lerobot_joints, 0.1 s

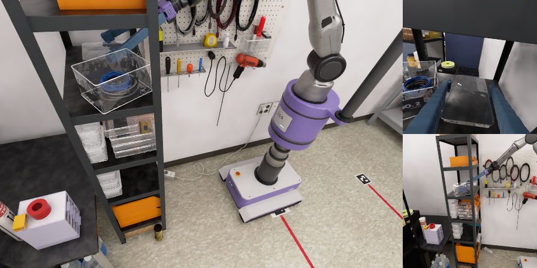R joints 22 29 101 -68 -21 55, 1008 -251 675, 87 1 -50, 1 -100 1, 160. Torso joints 238. Camera 1006 697 1119, -31 -62 -72, -93 35 10
{"j1.pos": 22.2, "j2.pos": 28.7, "j3.pos": 101.3, "j4.pos": -68.4, "j5.pos": -20.9, "j6.pos": 54.7, "grip.pos": 84, "t1.pos": 238.4}

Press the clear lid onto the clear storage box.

{"j1.pos": 22.2, "j2.pos": 27.3, "j3.pos": 99.9, "j4.pos": -75.5, "j5.pos": -20.1, "j6.pos": 62.2, "grip.pos": 79, "t1.pos": 238.5}
